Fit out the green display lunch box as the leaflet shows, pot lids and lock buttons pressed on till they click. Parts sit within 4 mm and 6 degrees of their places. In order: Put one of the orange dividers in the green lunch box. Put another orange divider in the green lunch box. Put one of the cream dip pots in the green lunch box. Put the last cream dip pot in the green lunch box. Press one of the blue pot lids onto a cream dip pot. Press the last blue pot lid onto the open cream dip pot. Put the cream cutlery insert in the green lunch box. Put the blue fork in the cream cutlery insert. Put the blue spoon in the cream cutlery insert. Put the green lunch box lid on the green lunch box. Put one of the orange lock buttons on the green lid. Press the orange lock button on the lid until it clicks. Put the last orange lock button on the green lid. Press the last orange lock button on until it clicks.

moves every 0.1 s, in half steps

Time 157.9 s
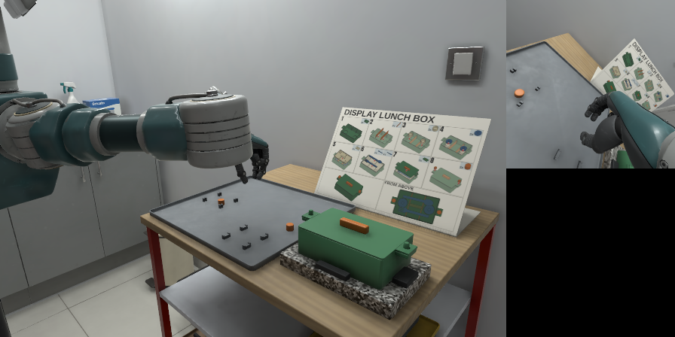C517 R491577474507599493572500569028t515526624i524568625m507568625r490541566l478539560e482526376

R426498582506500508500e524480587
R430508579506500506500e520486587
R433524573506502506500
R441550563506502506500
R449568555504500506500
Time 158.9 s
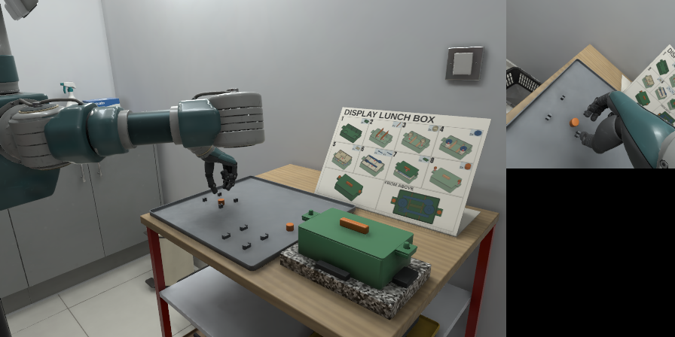C517 R469594499499600499572501569028t515526624i524568625m507568625r490541566l478539560e488529409

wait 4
R498498500
hold
hold
R496506506500506498500
R494518510502514498500
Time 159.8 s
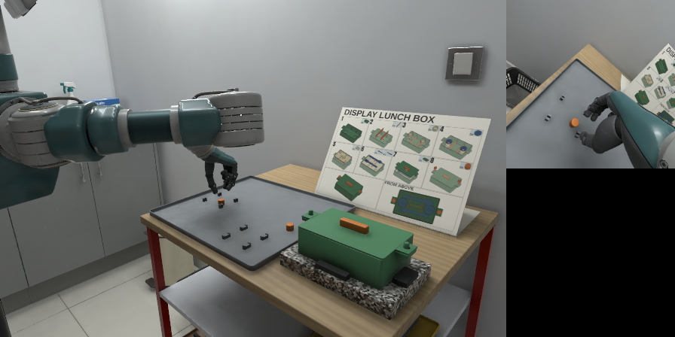C517 R469595500500600499574500567028t515526624i524568625m507568625r490541566l478539560e488529410

R493532518500520500500
R493540520500524500500
R493538516500520500500
R494532508
R496522502500504500500
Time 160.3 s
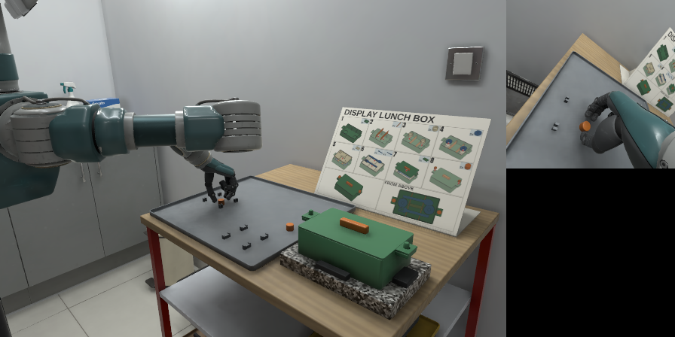C517 R468604504499600500583501556028t515526624i524568625m507568625r490541566l478539560e487534419

R498514500
hold
hold
hold
Rt500505500i500495500m500496500
hold
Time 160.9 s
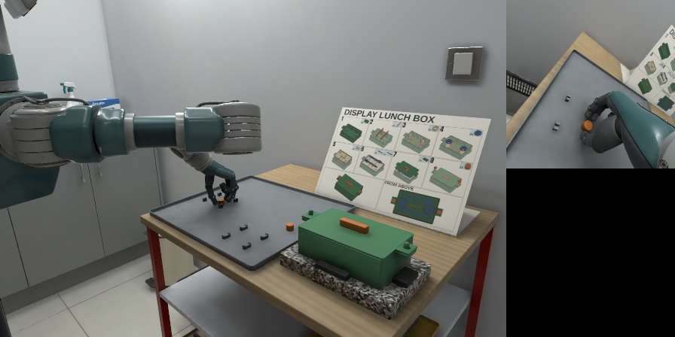C517 R468605504499600500583501555024t515528624i524566625m507567625r490541566l478539560e487535419

Ri500495500m500496500
Rt500504500i500495500m500495500
Rt500503500i500495500
Rt500503500i500495500m500495500
Rt499500500i500499500m499500500
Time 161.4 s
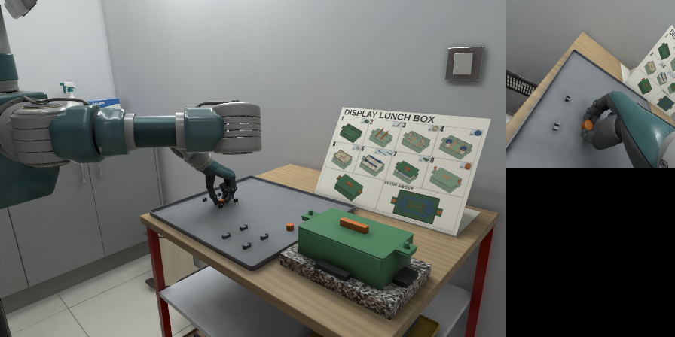C517 R468605504499600500583501555015t515531625i524560626m507561625r490541566l478539560e487535419

Rt500506498i499498499m500498499r500500499l501500499
Rt501512496i499496498m500496498r500500497l501500497
Rt502515495i499494497m500494497
Rt502513496i499493498r500500497
Rm499493497r500500497l501500497
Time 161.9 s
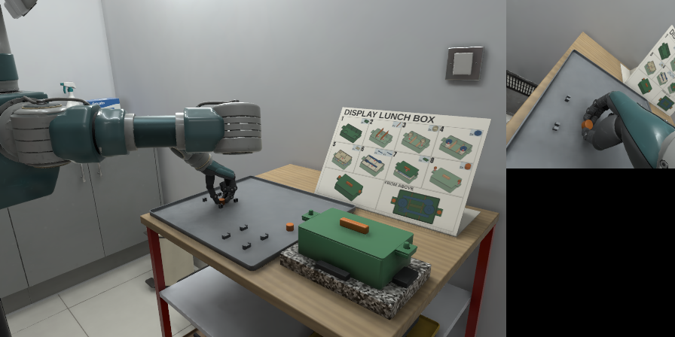C517 R468605504499600500583501555012t515533624i524560625m506561625r490541563l479539557e487535419

hold
Rr500500497
Rr500500497l500500498
R496496500
R496490500r500501497l500500498
R498472498
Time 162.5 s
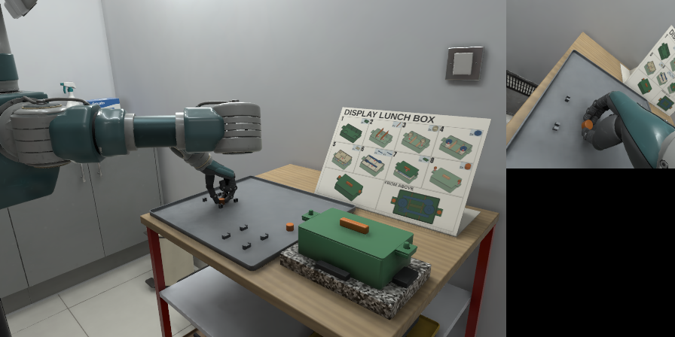C517 R468605504499600500583501555012t515533624i524560625m506561625r490541559l479539553e487535419

R502448494
R507422488r499501498l500501499
R511404481500498498500e502448466
R517398475e502446454
R523406469500498500500e499456446
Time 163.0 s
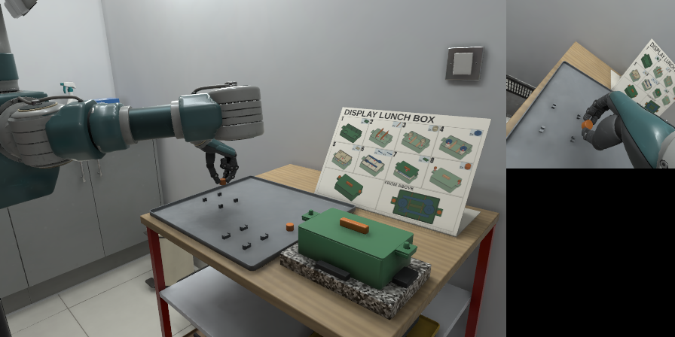C517 R471585500500600500583500556012t515533624i524560625m506561625r490542556l478540552e488525412

R534432452500496502500t500512497r500501499l500501499
R549462434500496500500
R560488417500494500500
R566496413500494500500
R566498413500494500500
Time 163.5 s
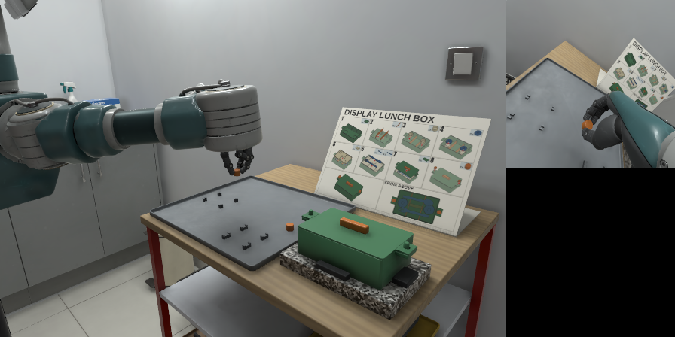C517 R484576483500600500580500559012t515533624i524559625m506561625r490543555l478541551e486525387

R566500413500494498500
R566500413500494498500
R568500411500494500500
R568500411500494500500
R566500411502494500500
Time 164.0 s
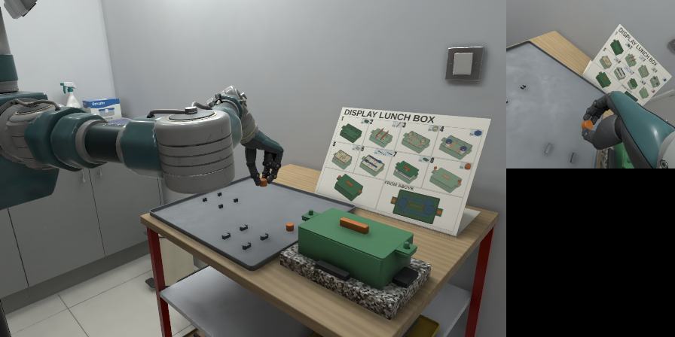C517 R502576461500600500577500564012t515533624i524559625m506561625r490543555l478541551e475531361

R566500413502494500500
R566498413500494498500
R566498413500494498500e458518454
R566500413500494498500e462520462
R557502425
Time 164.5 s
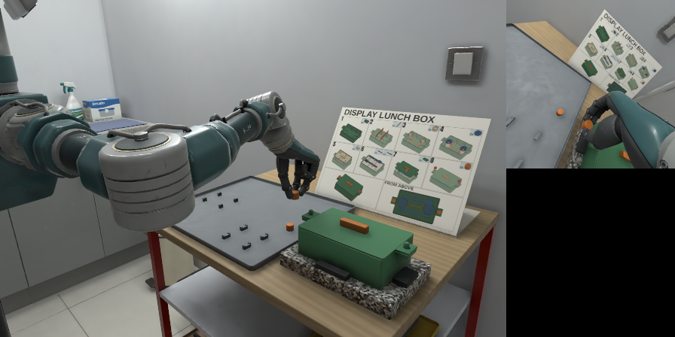C517 R519577438500600501574499568012t515533624i524559625m506561625r490543555l478541551e464535347

R539502446500496500500
R521504471
R508502490
hold
R496498500t502513496i498493498
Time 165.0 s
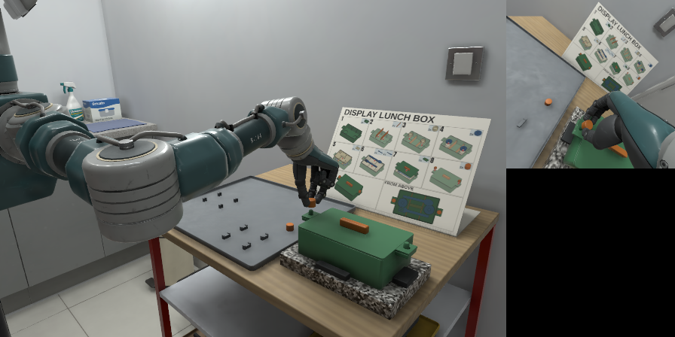C517 R526577430500600501572499569012t515533624i524559625m506561625r490543555l478541551e462536345

hold
hold
R498502500
R498504500
R498510500
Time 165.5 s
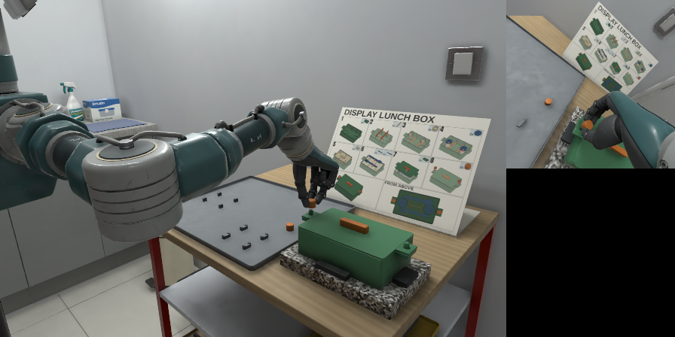C517 R526578430500600501572499569012t515533624i523560626m506561625r490543555l478541551e462536345

R496512500
R496514500
R496514500
R498510500
R498506500
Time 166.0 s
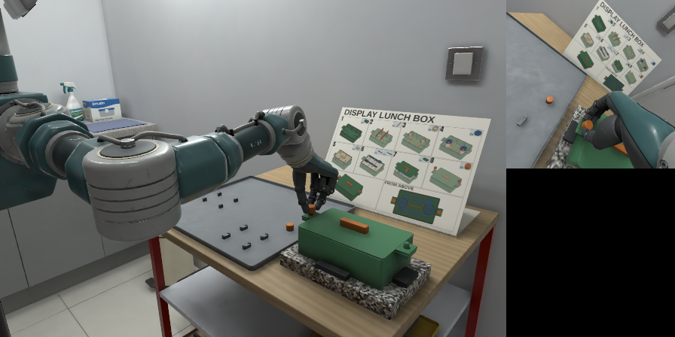C517 R526581430500600501572499569012t515533624i523560626m506561625r490543555l478541551e461536344

hold
hold
hold
Rt500507498i499496499m500497499
Rt499500500i500499500m500499500
Rt500499500i500501500m500501500
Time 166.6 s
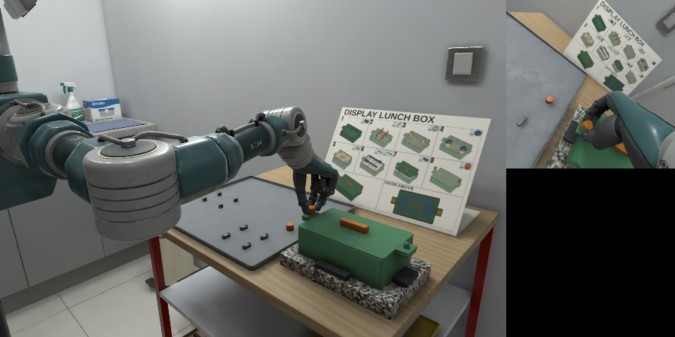C517 R526582430500600501572499569014t515532624i523560626m506561625r490543555l478541551e461536345

Rt500499500i500502500m500502500
Rt500498500i500503500m500503500
hold
hold
Ri500502500r500499504l500499503
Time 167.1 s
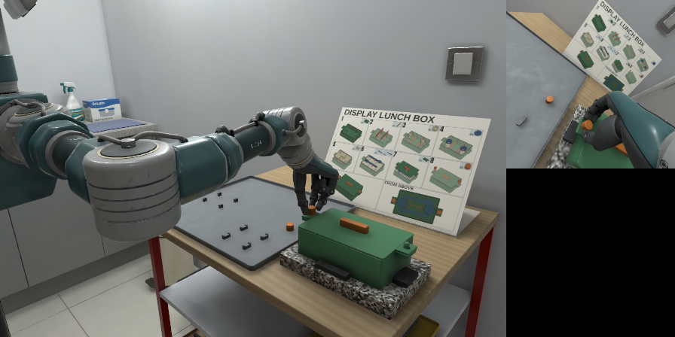C517 R526582430500600501572499569019t514529625i523563626m506564625r490543556l478541551e461536345

hold
Rr500498507l501498506
R496496500m501500500r500499503l501499503
R496490500
R496484500r500500502l500500502
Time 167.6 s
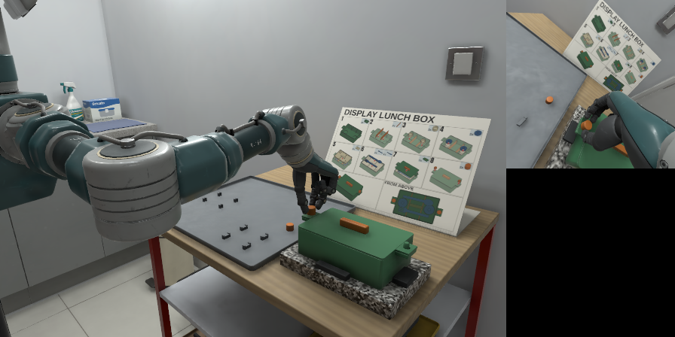C517 R526581430500600501572499569020t514529625i523565626m507564625r490541562l478539556e461536344

R498480500
R498486500
R496492500r500500502l501500502
Rr500500502
Rr500500502
Rt501506500i500493500m500495500
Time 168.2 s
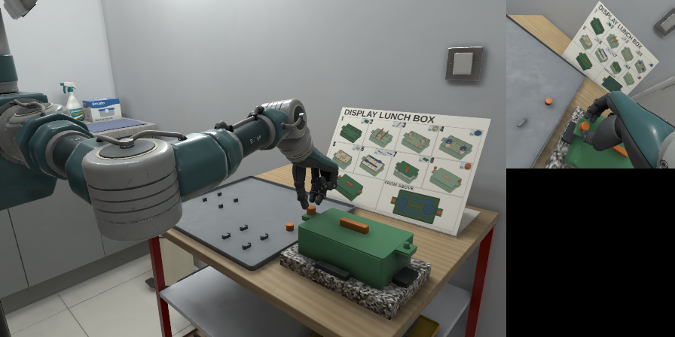C517 R525578431500600501572499569020t514529625i523565626m507564625r490541565l479539559e462536345

hold
Ri500493499m500495500
Rt500505500i500493499m500495500
Rt500505500i500494500m500495500
Rt500505500i500495500m500495500
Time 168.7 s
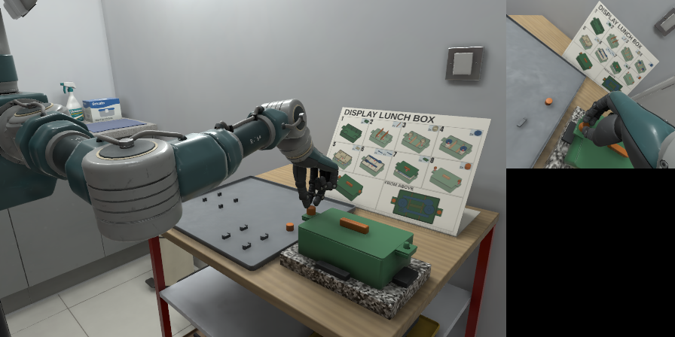C517 R525578430500600501572499569003t515537625i524555626m507557625r490541566l479539559e462536345

Rt500505500i500496500m500495500
Rt500502499i500498499m500499499
R498500498t500507498i499495499m499497499r500500499l500500499
R498502498498500500500t501512496i498493498m499495498r500500497l500500497
R496506496496500500500t501514495i498492497m499493497l501500497
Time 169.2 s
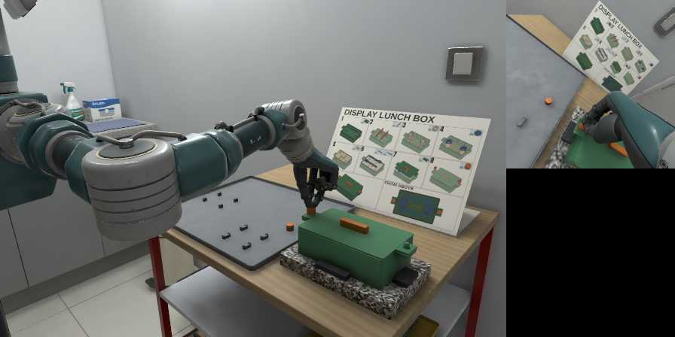C517 R526579430500600501572500569000t515543624i524551626m506552625r490541565l479539558e462536345

R496512496t501505498i499496498m500498499r500500497
R498518494496500502500t501502499i500498499m500499500r500500497l501501498
R498526492l500500498
R500532490496500504500t501508498i499496499m500497499r500501498l500501498
R497536488t502514495i498494497m500495497r500501498l500501498
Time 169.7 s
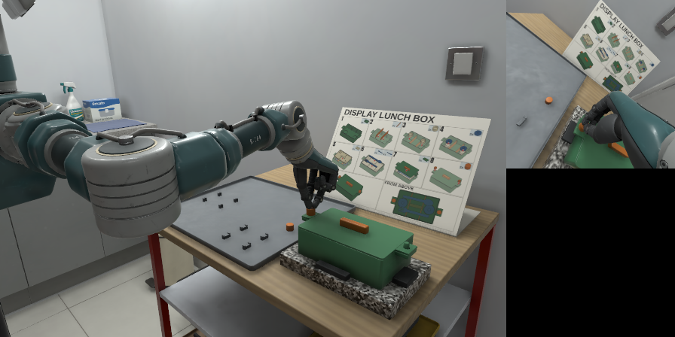C517 R526579430500600500572500569000t515542624i524549625m506551625r490541560l479540555e462535345

R497538488494500504500r500501497
Ri498494497l500501498
R498536490r500501498
R498528492r500501498l500501498
R496520494494502502500
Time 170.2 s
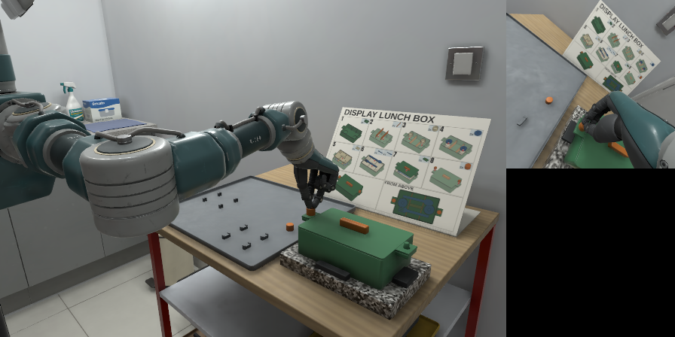C517 R526579430499600500572500569000t515544624i524550625m506550624r490542557l478542552e462535345

R496508496496502500500r499501499
R496500498500500500500
R496494502502500498500
R496492504502500498500t501509496i498495498m499497498
Rt500499499i500503500m500504500r500500503l500500502
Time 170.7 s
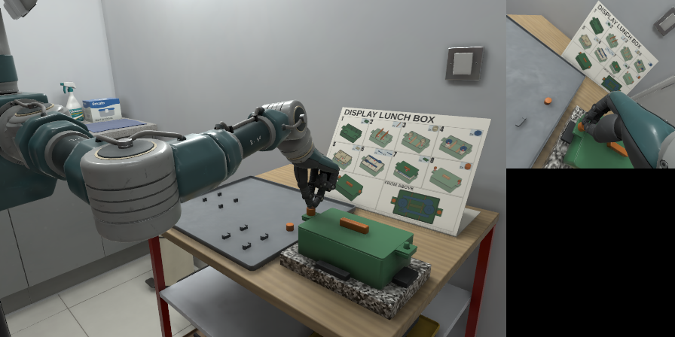C517 R526579430500600502572499569000t515544623i524551625m506551624r490543556l478542551e461535344

Rt500488501i501512501m500512501r501497505l501497505
Rt500484501i501513500m500514501r500498505l501498505
Ri499512500l500499503
Ri499506500r500500502l500500502
Rr500500502l500500502
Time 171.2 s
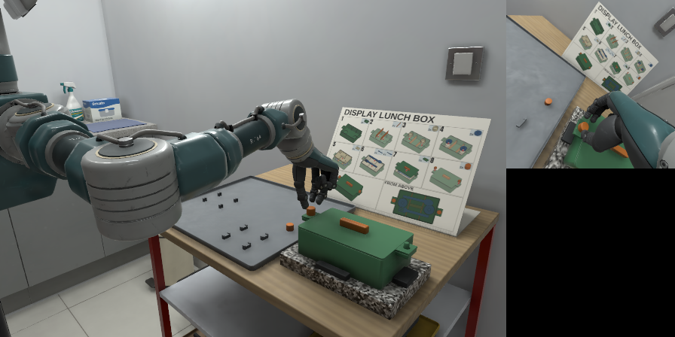C517 R526578430500600501572499569022t515529624i524565625m506565625r490541562l478540557e461535344

Rr500500502
R496502500r500500502l500500502
R496510500r500500502
R496516500r500500502
R498518498
R498512500l501499501
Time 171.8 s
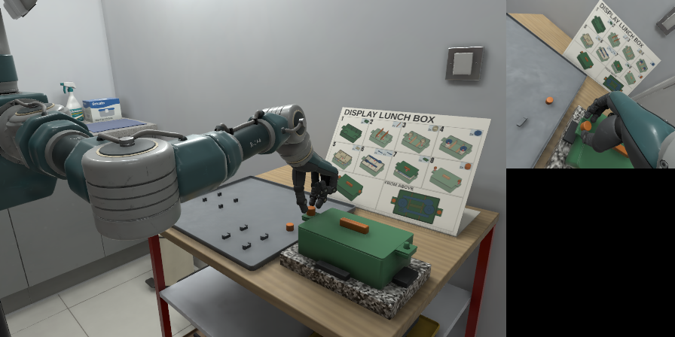C517 R525581431500600501572499569022t515528624i524565626m506565625r490541566l478540559e461535344

hold
R496500500
Rt500502500i500496500m500498500
Rt500504500i500494500m500496500
Rt500504500i500494500m500496500
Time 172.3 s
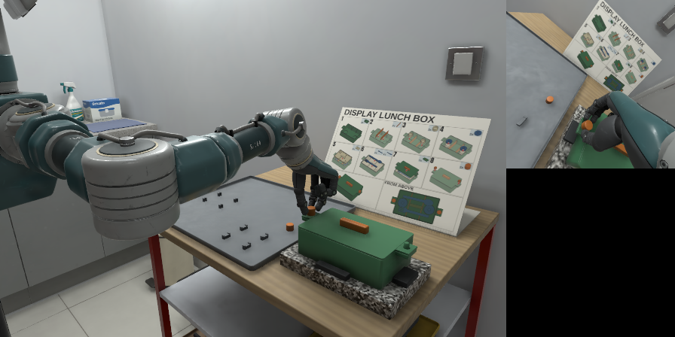C517 R525582431500600501572499569017t515530624i524561626m506563625r490541566l479539560e461535344

Rt500504500i500494499m500496500
Rt500501500i500494499m500498500
Rt500504499i499497499m500498499l500500499
Rt501509497i499496498m500496498r500500497l500500498
Rt501512496i498495498m500495498l501500497
Rt501509497i499496498m500497498r500500497
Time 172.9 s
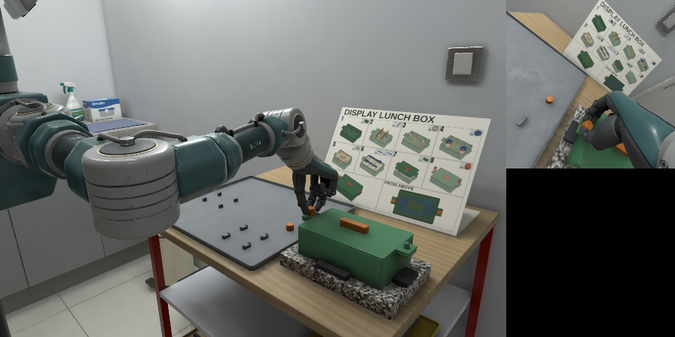C517 R525582431500600501572499569012t515533624i524559625m506561625r490541563l479539557e461535344

Rt500509498i499495499m500495499r500500497l501501497
R498498500i499494498m500495498
Rr500500497l500500498
Rt501510497r500500497l500500498
Rt501511497l500500498
Rr500501497l500501498
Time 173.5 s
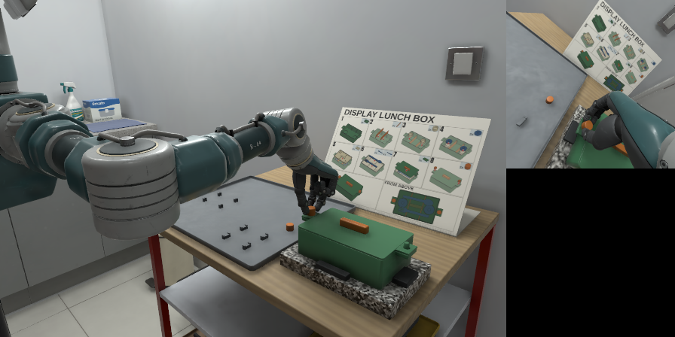C517 R526582431500600501572499569012t515532624i524558625m506561625r490540559l479540554e461535344

R498496500m500495498l500501498
R498494500t501512496e498508500
R498492500r500501499l500501499
Ri499494498l500501499
Rt501513496m500494497
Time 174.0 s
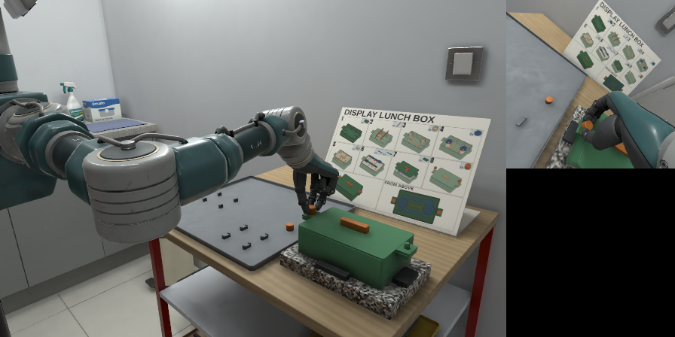C517 R526581430500600501572499569012t515533624i524558625m506561625r490542557l478541551e461536344

R496496500r499501499
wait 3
R496498500t503525490i497488496m499488495r500500501l501500501
R496500500t505540479i495480491m499480490
R496502500t507545472i495476488m498477487
Rt505536482i498481492m498482491
R498502498t501514495i502493497m497493497
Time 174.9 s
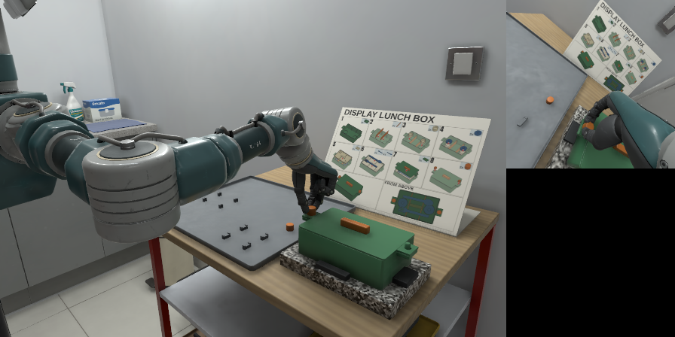C517 R525582431500600501572499569009t516534624i522556625m509561625r490542557l479541552e461536344

Rt500499500i502503501m498500500
Rt500498500i501504501m499501500
Rt500498500i501504501m499502500
Rt500498500i500503500m499502500
Rm499502500
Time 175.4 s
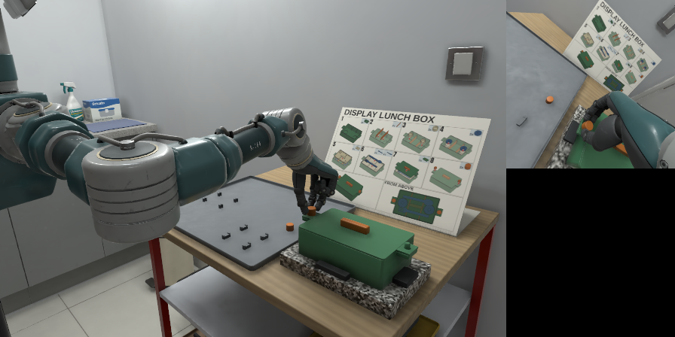C517 R526582430500600501572499569016t516530624i524560626m507564625r490542557l479541552e461536344

hold
R498496500i500504500m500500499r500500502l500499502
R498490500m500499500l500500503
R496482502t499499500m500500501r501497504l500500504
R491484516m500500501r500498504l500500503
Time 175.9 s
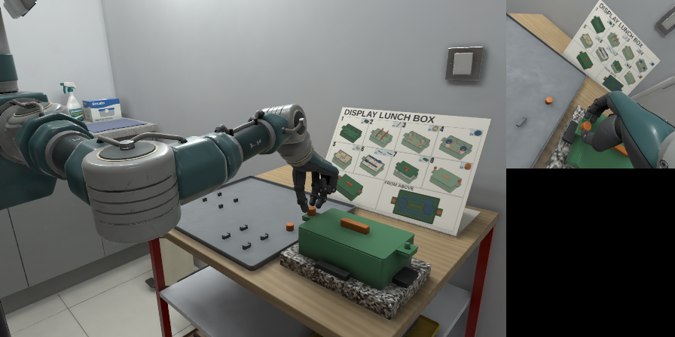C517 R526580431500600502572499569020t515529624i524565625m506565625r490541560l478541555e461536344

R486494533t499497500i500503500m500503500r500499503l500499502
R478520553498500500500t500496500i500504500m500504499r500500502l500500502
R473544569i500503500m500503500r500500502l500500502
R472558577498500500500m500502500r500500502
R472558575498500500500r500500502l500499501
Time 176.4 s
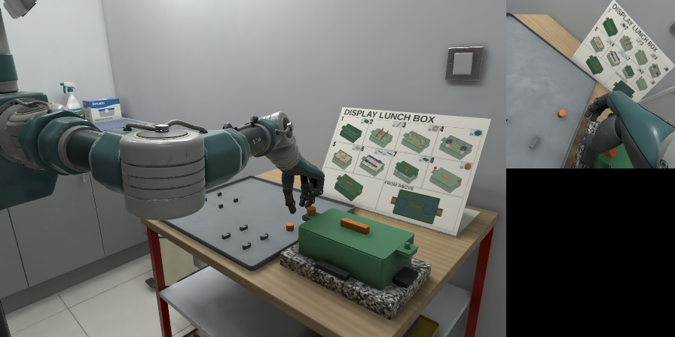C517 R520589446500600500572500569028t515525624i524568625m506568625r490540564l478541558e468534352

R477546559r500500502
R482530539
R489512519l501499501
hold
hold
hold
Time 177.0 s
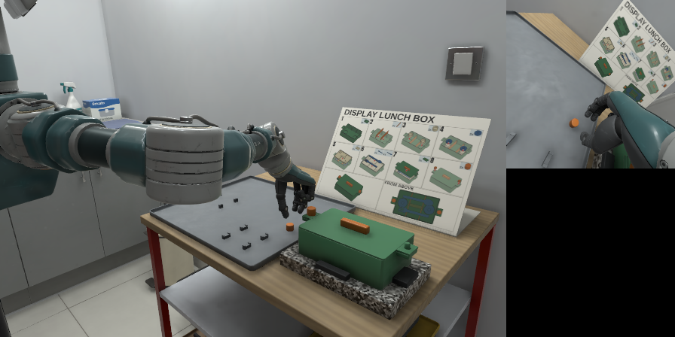C517 R518594453500600500572500569028t515525624i524568625m506568625r490540566l479539559e473533358

R496508504
R494518510
R493532516
R493538520
R495538514
